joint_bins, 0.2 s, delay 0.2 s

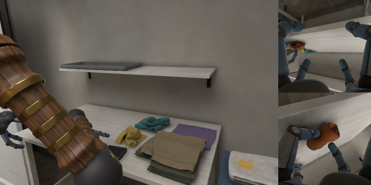R joints 78 40 -125 119 21 -50 17, 564 -36 45, 50 47 -72, 53 49 69, 38, tips 0 -30 178, 138 0 164, 0 28 178, -138 0 164. L joints 79 -36 -27 134 30 -97 -122, 446 260 77, 61 -35 -71, -15 83 -54, 140, tips 0 80 179, 80 0 179, 0 -80 179, -80 0 179. Torso joints 435. Base. Camera -96 -758 545, 85 46 -25, 47 -88 -3

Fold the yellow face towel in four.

112 128 143 126 140 104 128 64 128 128 128 128 128 128 128 128 128 126 128 126 128 128 128 128 128 128 128 183 128 128 128 128 128 128 128 128 128 128 128 128 128 128 128 128
